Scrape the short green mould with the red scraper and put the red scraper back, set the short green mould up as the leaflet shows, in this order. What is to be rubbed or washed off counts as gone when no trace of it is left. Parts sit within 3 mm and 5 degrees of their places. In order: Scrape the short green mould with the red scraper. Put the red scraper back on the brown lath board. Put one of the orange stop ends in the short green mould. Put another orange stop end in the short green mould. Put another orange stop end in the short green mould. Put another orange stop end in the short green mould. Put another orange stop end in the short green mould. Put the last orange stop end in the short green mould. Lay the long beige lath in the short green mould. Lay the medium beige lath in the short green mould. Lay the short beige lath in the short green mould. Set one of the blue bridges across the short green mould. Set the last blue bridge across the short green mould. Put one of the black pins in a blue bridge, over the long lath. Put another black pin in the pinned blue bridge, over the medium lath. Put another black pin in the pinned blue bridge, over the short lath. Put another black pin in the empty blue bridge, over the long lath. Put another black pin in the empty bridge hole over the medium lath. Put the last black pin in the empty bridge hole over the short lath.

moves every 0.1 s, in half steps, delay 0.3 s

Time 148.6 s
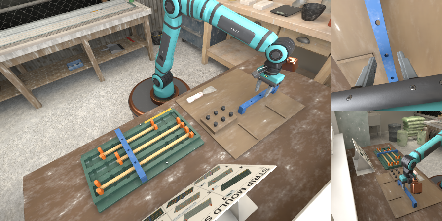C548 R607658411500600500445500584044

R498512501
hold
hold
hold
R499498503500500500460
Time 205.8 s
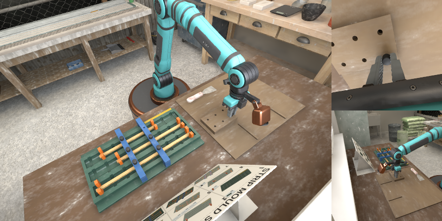C548 R565664384500600500583500555016

hold
R499488503
R499470503
R492444501
R478416500
R450408494
R409422487
R374446481
R354470479
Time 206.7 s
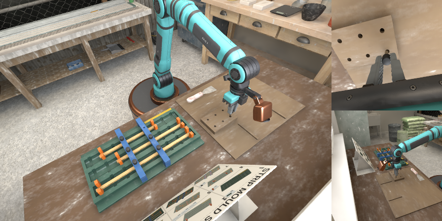C548 R563656384500600500583500555016

R345482478
R342486477
R342490477
R340490478
R340490478
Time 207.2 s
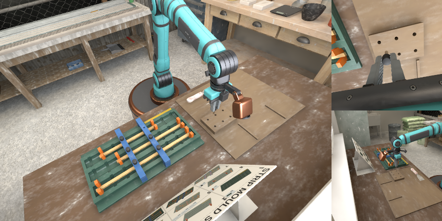C548 R536648379501600500584499555016

R340490476
R340490476
R340490476
R340490478
R340490478
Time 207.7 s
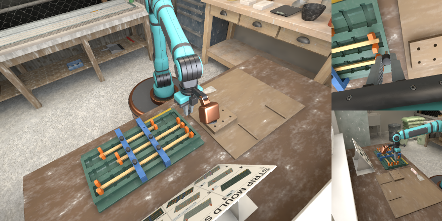C548 R506646374501600500584499555016

R342494477
R342496477
R358506479
R386518483
R420524489
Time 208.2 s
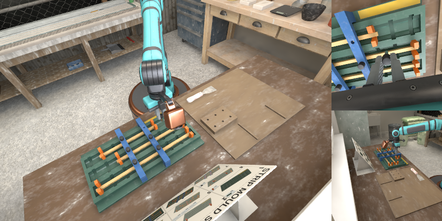C548 R479645370501600500583499555016

hold
R480510499
hold
hold
hold
